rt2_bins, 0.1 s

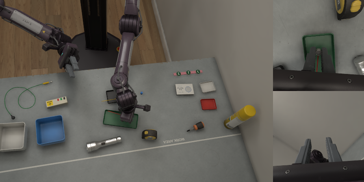R 587 -5 274, 88 39 27, 44 -42 -79, 30. L 698 255 51, 6 20 -98, 97 -26 0, 11. Camera 1072 163 1196, -41 9 -91, -2 99 11

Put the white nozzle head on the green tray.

0 128 128 128 128 128 128 186 128 128 125 128 128 128 255
